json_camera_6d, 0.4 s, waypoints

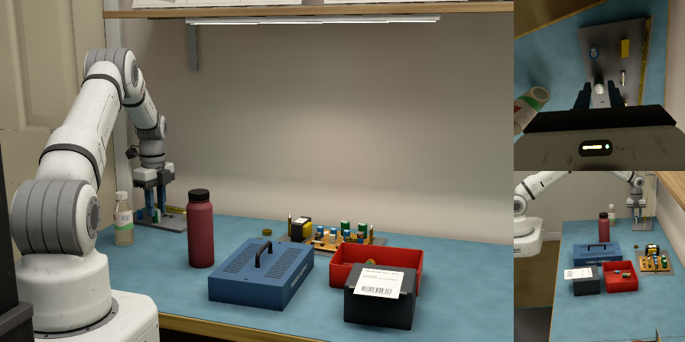R -268 104 1683, 2 97 25, 56 -22 80, 31. Base. Camera 546, -2 -97 -24
{"arm": {"position": [-0.268, 0.104, 1.683], "rotation": [-0.830, -0.124, 0.544, 0.558, -0.218, 0.801], "gripper": 0.031}, "base": [0.000, 0.000, 0.000]}

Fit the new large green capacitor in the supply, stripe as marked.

{"arm": {"position": [-0.268, 0.108, 1.684], "rotation": [-0.830, -0.123, 0.544, 0.557, -0.218, 0.801], "gripper": 0.000}, "base": [0.000, 0.000, 0.000]}
